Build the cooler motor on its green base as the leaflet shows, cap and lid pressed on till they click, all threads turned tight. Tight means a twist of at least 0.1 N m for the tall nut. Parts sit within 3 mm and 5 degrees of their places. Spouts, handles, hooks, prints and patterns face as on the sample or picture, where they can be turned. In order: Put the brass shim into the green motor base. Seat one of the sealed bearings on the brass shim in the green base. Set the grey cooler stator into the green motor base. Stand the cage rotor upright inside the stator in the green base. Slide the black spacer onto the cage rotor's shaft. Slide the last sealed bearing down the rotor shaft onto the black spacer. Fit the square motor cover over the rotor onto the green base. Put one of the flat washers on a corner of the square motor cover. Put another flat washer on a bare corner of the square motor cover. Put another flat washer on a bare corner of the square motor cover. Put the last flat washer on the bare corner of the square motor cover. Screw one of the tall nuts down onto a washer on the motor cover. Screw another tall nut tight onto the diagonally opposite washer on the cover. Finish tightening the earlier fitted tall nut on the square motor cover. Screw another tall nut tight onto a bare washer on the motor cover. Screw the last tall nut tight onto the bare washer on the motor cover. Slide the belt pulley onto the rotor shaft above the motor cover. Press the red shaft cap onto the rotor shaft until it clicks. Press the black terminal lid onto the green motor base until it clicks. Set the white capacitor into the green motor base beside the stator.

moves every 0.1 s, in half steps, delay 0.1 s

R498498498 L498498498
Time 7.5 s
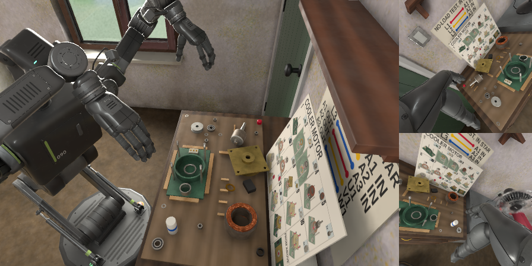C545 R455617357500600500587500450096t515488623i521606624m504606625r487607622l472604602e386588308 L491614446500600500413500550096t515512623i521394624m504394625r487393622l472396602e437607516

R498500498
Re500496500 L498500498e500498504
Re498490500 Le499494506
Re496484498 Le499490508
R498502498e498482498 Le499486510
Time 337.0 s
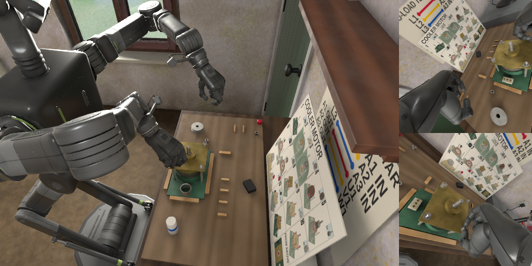C545 R473664376495599489591500458002t517534606i519558609m507545563r490543556l478542551e455580321 L505648434500600500427500568009t517470606i518436608m506457574r490460566l478461560e448601518

hold
hold
hold
hold
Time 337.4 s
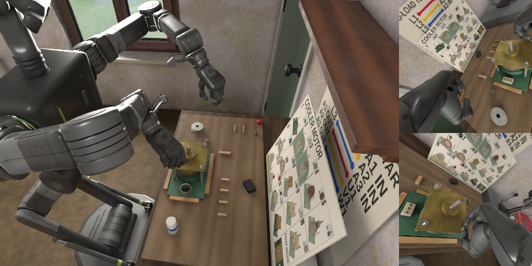C545 R473664376494599490586500449002t517534606i519558609m507545563r490543556l478542551e456580323 L505648434500600500427500568009t517470606i518436608m506457574r490460566l478461560e448601518

hold
Rt502516491i503484489
Rt500502499i500498499
Rt500499500i500501500
Rt500498500i500502500
Rt500497500i500503500
Rt500497500i500503500
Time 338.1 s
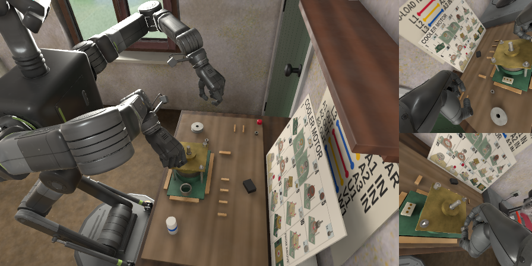C545 R473664376494599490586500449004t517533606i519559609m507545563r490543556l478542551e456580323 L505648434500600500427500568009t517470606i518436608m506457574r490460566l478461560e448601518

Rt500494500i499505499m500499504r500499502l500499501
Rt501497500m500498507r500500504l500498505
Rt501500500i499502499m500498508r500499504l500498504
Rm500500506r500497504l500500505
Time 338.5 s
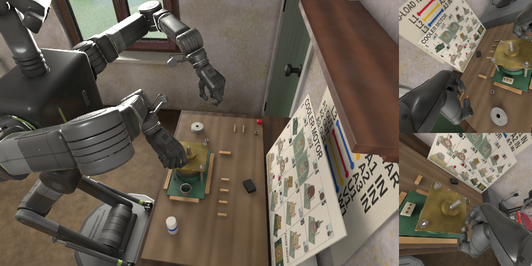C545 R473664376494599490586500449011t517528606i518564608m507544566r490542558l478541552e456581323 L505648434500600500427500568009t517470606i518436608m506457574r490460566l478461560e448601518

R498494499m500501504r500498505l501499504
R498482499m500501503l501499504
R499472498r500500504
R497468497e487474496
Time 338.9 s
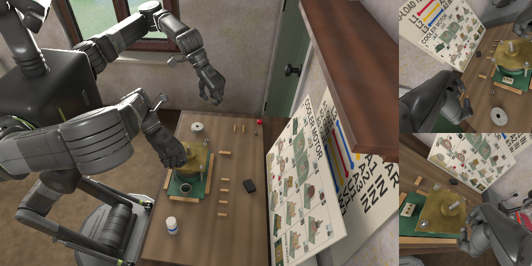C545 R474662376494599490586500449009t518530606i518564608m507544573r490540564l479539558e455580323 L505648434500600500427500568009t517470606i518436608m506457574r490460566l478461560e448601518

R497474497l500500501e490482497
R496484499e494488500
R498494499
hold
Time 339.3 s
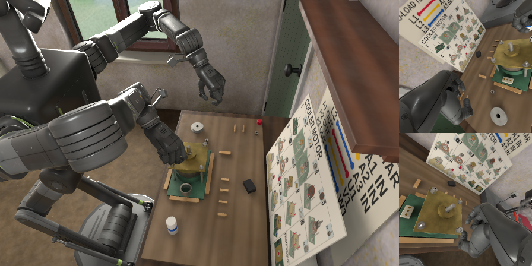C545 R473658376494599490586500449009t518530606i518564608m507544574r490540566l478539560e454576322 L505648434500600500427500568009t517470606i518436608m506457574r490460566l478461560e448601518

hold
R499498498500490500500t500499500
R498498499500480500500
R499496498500470500500
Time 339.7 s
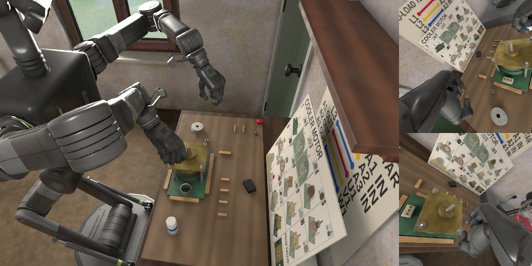C545 R473658376494599489588500453010t517530606i518564608m507544574r490540566l478539560e453576322 L505648434500600500427500568009t517470606i518436608m506457574r490460566l478461560e448601518

R497496497500464500500
R497496497500460500500
R496498499502458501500
R498498499502458501500
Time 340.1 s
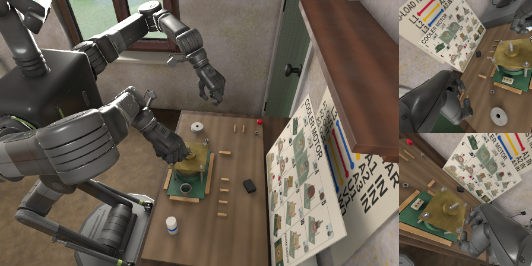C545 R473658376497599488597500476010t517529606i518564608m507544574r490540566l478539560e451576316 L505648434500600500427500568009t517470606i518436608m506457574r490460566l478461560e448601518

R498498499500458500500e484500464
R496498499501460498500
R496498499501460498500
R496498499502458501500
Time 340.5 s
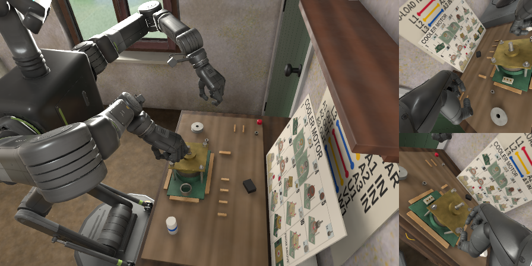C545 R473658376501599488600500504010t517529606i518564608m507544574r490540566l478539560e448577309 L505648434500600500427500568009t517470606i518436608m506457574r490460566l478461560e448601518

R499498498502458501500e477506458
R499498498500460500500
R499498498500460500500
R498498499500460500500
